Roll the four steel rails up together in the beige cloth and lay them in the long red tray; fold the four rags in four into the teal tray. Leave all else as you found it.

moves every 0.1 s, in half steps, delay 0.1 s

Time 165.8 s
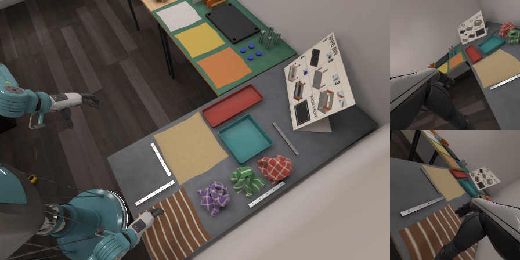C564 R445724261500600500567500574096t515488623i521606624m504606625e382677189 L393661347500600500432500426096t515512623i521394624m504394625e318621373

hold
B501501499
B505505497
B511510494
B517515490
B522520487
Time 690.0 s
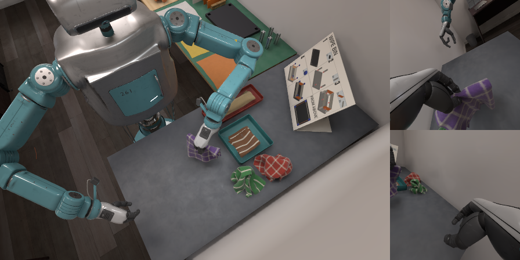C564 R431714274531590529581491442017t515525624i515569625m507543575e334653304 L502704338504600509545491589000t516457622i523444625m504447624e546658418

L547492553512464496500e513474551
L547492553514466497500e510476549
L547494553514466497500
L547494553513466499500
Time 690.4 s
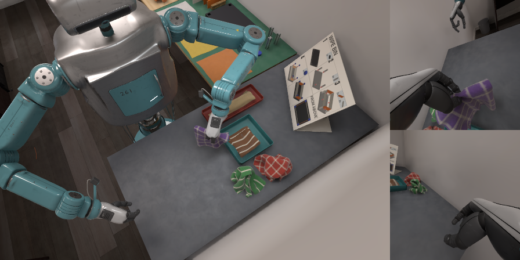C564 R431713274531590529581491442017t515525624i515569625m507543575e334653304 L512703350503598519519481596000t516457622i523444625m504447624e549652429

L544494554513466499500
L544494554513466499500
L543494553513468499500
L538498552510470499500
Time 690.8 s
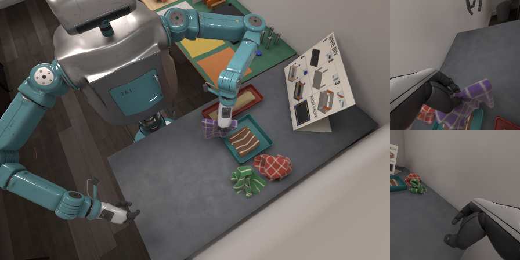C564 R431714274531590530581491442017t515525624i515569625m507543575e334653304 L520701361498596526498474596000t516457622i523444625m504446624e549649437

L535500553510472499500
L532500551507472500500
L530502550506474501500
L530502550506474501500
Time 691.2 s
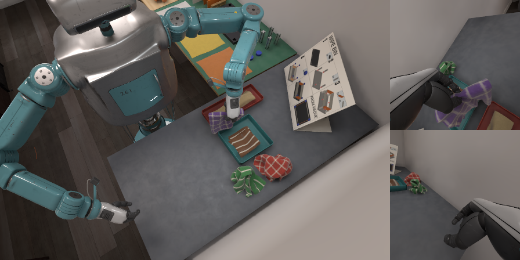C564 R431714274531590529581491442017t515525624i515569625m507543575e334653304 L528701373491595531475468591000t515457622i523444625m504446624e547644451

L529502549506474501500
L527504547506476501500
L526506545506480501500
L521512534504484500500
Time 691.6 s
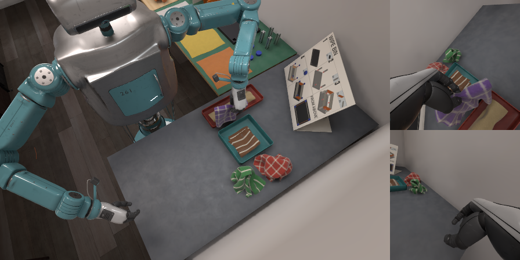C564 R431714274531590529581491442017t515525624i515569625m507543575e334653304 L534702383484593533460463584000t515457622i523444625m504446624e544639460

L517518522503488499500
L511522512
L507524504500496500500
L506526499
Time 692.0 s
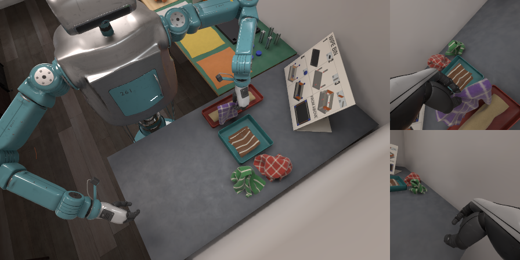C564 R431714274531590529581491442017t515525624i515569625m507543575e334653304 L536707387482593533455463581000t515457622i523444624m504446624e543639462

L508528495
L511526490
L514526485
L514526478
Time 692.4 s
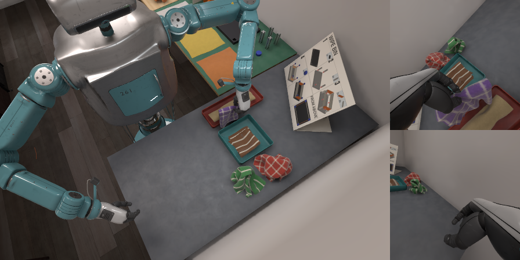C564 R431714274531590529581491442017t515525624i515569625m507543575e334653304 L539712385482593533455462581000t515457622i523444624m504446624e544641459

L515524476
L516524475
L516524475
L516524475
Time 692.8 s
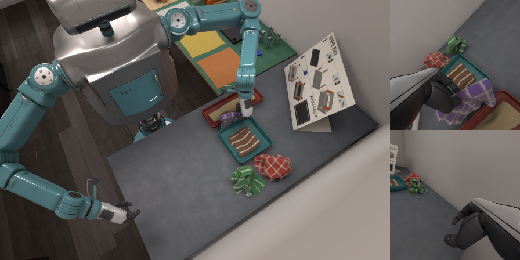C564 R431714274531590529581491442017t515525624i515569625m507543575e334653304 L542718379482593533455462581000t515457622i523444624m504446624e546646454

L518524476
L517524473
L517524473
L517522473e505512473
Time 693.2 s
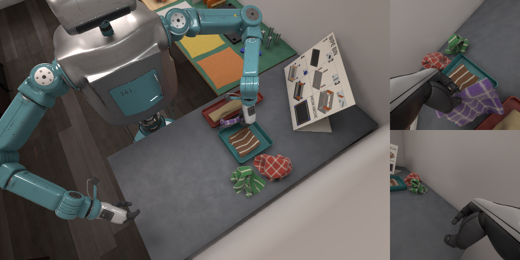C564 R431714274531590529581491442017t515525624i515569625m507543575e334653304 L545723374482593533455462581000t515457622i523444624m504446624e547650448

L517522473
L518520471
L519520474
L520520472
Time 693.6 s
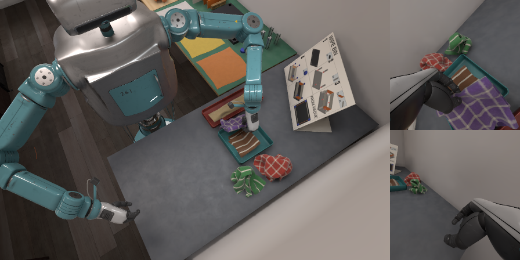C564 R431714274531590529581491442017t515525624i515569625m507543575e334653304 L549728368482593533455462581000t515457622i523444624m504446624e548653442

L518520471
L516518470
L518516471
L518516471
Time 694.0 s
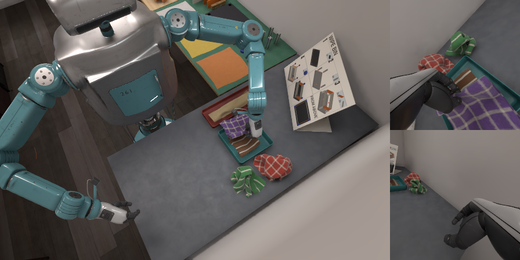C564 R431714274531590529581491442017t515525624i515569625m507543575e334653304 L553731362482593533455462581000t515457622i523444624m504446624e548656437

L517516473498498499500
L517516473
L518514476497500498500
L518512476
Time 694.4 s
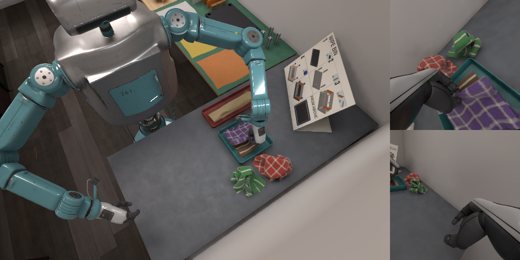C564 R431714274531590529581491442017t515525624i515569625m507543575e334653304 L556735356482593532454463581000t515457622i523444624m504446624e547659430

L515514476497500498500
L515514476
L514512478
L510508485498500499500
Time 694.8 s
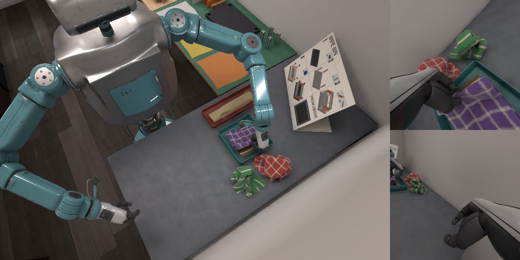C564 R431714274531590529581491442017t515525624i515569625m507543575e334653304 L560738350483594531454465582000t515457622i523444624m504446624e546662424

hold
hold
hold
hold
L500500500495500497500t502485494i497514495m501505498
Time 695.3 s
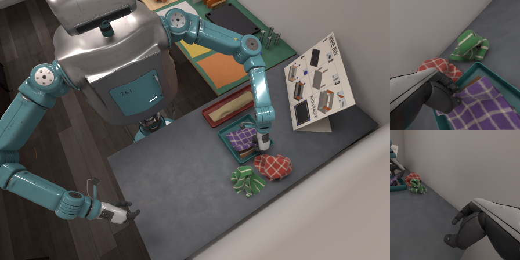C564 R431714274531590529581491442017t515525624i515569625m507543575e334653304 L561738350483594530454466582000t515457622i523444624m504446624e546662423

L501500498492500495500t501494498i497507498m501500500
L499498497490500494500t500506502i498498500m500495501
L501498498490500494500t500509502i498496500m500494501
L502498497490500494500t501514502i499492500m500491501
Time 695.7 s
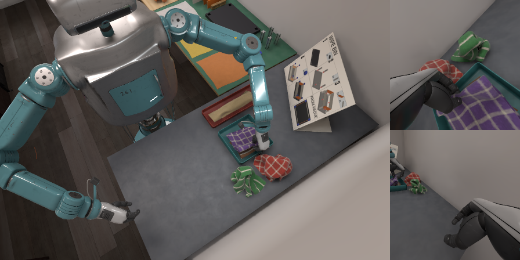C564 R431714274531590529581491442017t515525624i515569625m507543575e334653304 L561738349487596524453472584001t515459623i521443625m504443625e546662427

L501498494487500494500t500508502i500495501m500496501
L501498494485500493500t500508500i500494500m500494500e502494515
L503498495486500492500t500502500i500498500m500498500
L504496490485500490500t500505500i500495500m500495500
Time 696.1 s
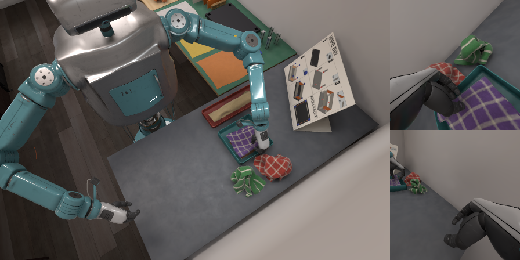C564 R431713274531590529581491442017t515525624i515569625m507543575e334653304 L562738348492599515452483586019t515471624i521436625m504436625e546661430

L504498490485500490500t500502500i500498500m500498500
L504494490485500493500t500505500i500495500m500495500
L503492492487500494500t500502500i500498500m500498500
L503486492492500495500t500505500i500495500m500495500
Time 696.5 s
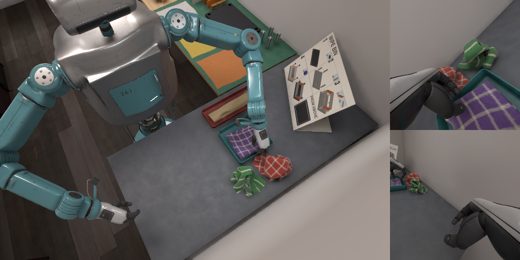C564 R431714274531590529581491442017t515525624i515569625m507543575e334653304 L562737345497600504451495587028t515475624i521432625m504432625e546662433

L503480495495500497500t500502500i500498500m500498500
L502472497497500498500t500504500i500496500m500496500
L500464500t500502500i500498500m500498500
L498460503t500503500i500497500m500497500
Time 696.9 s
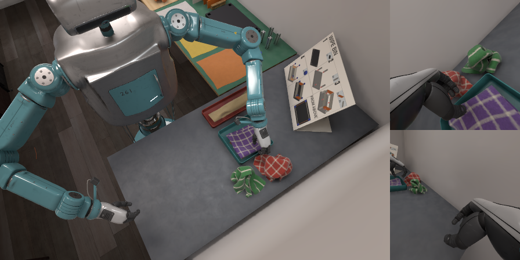C564 R431714274531590529581491442017t515525624i515569625m507543575e334653304 L563732344500600500451500587035t515478624i521428625m504428625e546660435

L498462503
L499476502
hold
hold
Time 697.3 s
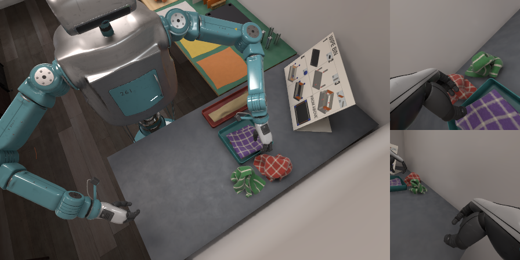C564 R431714274531590529581491442017t515525624i515569625m507543575e334653304 L563725345500600500451500587039t515480624i521426625m504426625e547658436

hold
L474492481499498497500i500501500m500501500
L447484464500496493500t500499500i500502500m500502500
L435480457501496491500t501495500
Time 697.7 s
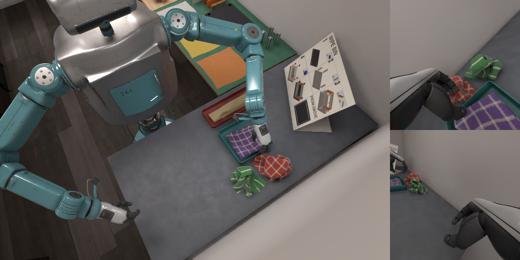C564 R431714274531590529581491442017t515525624i515569625m507543575e334653304 L559724342501600500450501587039t515480624i521426625m504426625e547658435

L438480456501496491500t500498500m500502500
L441484454501496491500t500497500i500502500e494514445
L444488451504496490500t500501500i500501500
L447496446504496490500
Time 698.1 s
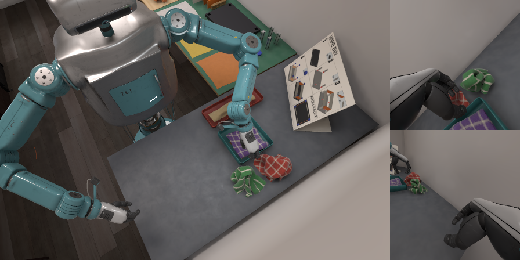C564 R431714274531590529581491442017t515525624i515569625m507543575e334653304 L545720331509600502447503585033t515477624i521429625m504429625e545663422

L453504440504498490500t500499500
L460512435504500490500t500499500
L463514434502500489500t501500500
L465516436503500488500t500499500i500501500m500501500
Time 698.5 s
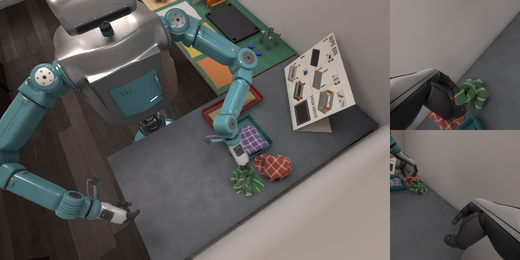C564 R431714274531590529581491442017t515525624i515569625m507543575e334653304 L536722318516599504447505584033t515477624i521429625m504429625e539668406

L468518438505500489500t500501500
L478524444503500492500t499500500e463506439
L489530453501500494500
L501538465501500494500
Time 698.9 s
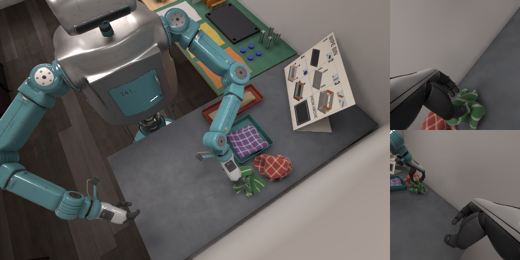C564 R431713274531590529581491442017t515525624i515569625m507543575e334653304 L531727306523597507447506584032t515477624i521430625m504430625e531670392

L507546474
L512546477499500497500
L513544480499500497500
L512540484
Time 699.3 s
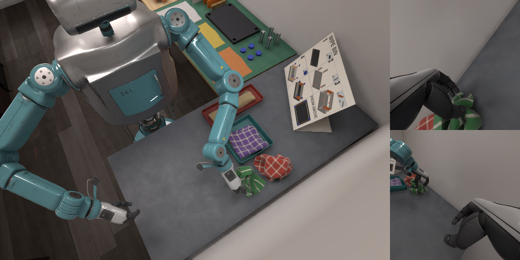C564 R431714274531590529581491442017t515525624i515569625m507543575e334653304 L534737301525597508447507584032t515477624i521430625m504430625e525673387

L511534490501500498500t501500500
L508530498
L507526504
L506526506
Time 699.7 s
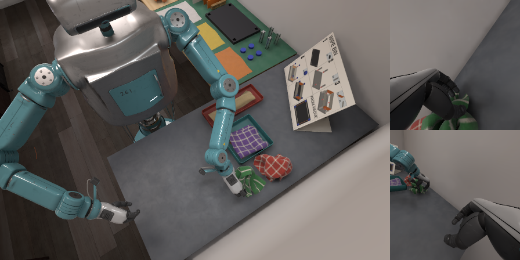C564 R431714274531590529581491442017t515525624i515569625m507543575e334653304 L535743300526596509447507584032t515477624i521430625m504430625e521676386

L507524504
L507524504
L507524504
L505514503
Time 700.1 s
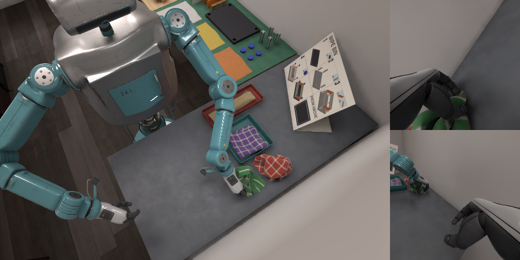C564 R431714274531590529581491442017t515525624i515569625m507543575e334653304 L537749301526596509447507584032t515477624i521430625m504430625e520678386

L502504501
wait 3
Lt500498500i500502500m500502500
Lt500496500
Lt501488498i500507499m500504499
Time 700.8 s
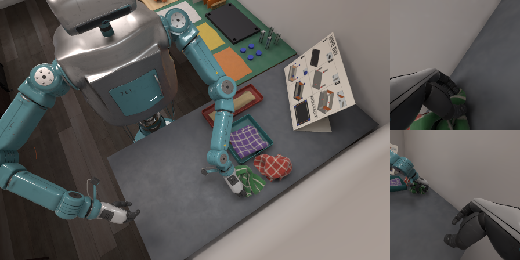C564 R431714274531590529581491442017t515525624i515569625m507543575e334653304 L537749301526596508447507584030t516475624i521431625m504431625e520678386

Lt501480495i500512497m500507498
Lt501480494i500513497m500508498
Lt501485495i500510497m500507498
L500502500t501491497i499507498m500505499
